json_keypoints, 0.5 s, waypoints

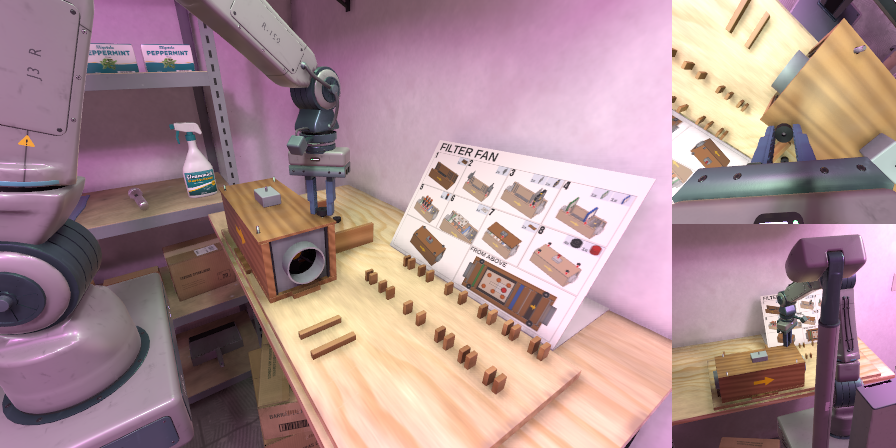R 489 63 177, 0 0 -100, -68 73 0, 25. Base. Camera 210 -458 416, 46 78 -42, 85 -53 -4
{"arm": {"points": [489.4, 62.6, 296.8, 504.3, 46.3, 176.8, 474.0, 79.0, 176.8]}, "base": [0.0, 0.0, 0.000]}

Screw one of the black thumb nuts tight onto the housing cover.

{"arm": {"points": [489.8, 64.1, 295.1, 509.4, 41.6, 175.1, 469.1, 85.6, 175.1]}}
